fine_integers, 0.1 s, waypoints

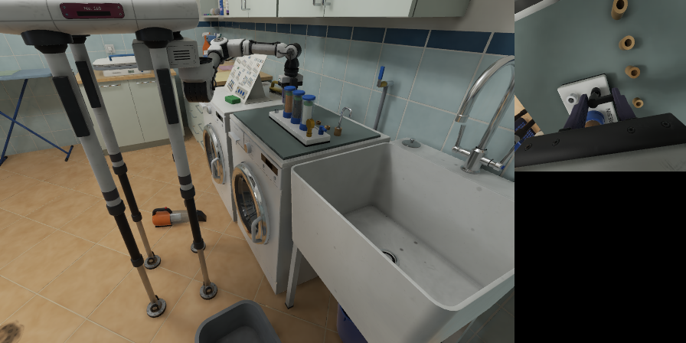R 691 68 947, 0 4 -100, 100 -6 -1, 43. Base. Camera 78 -1023 1307, 31 78 -53, 93 -38 -1
69069,6835,94717,-22632,-21293,-417,4274,0,0,0

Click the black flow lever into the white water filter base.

69118,6409,93289,-22772,-21219,-351,3330,30,-4,-1
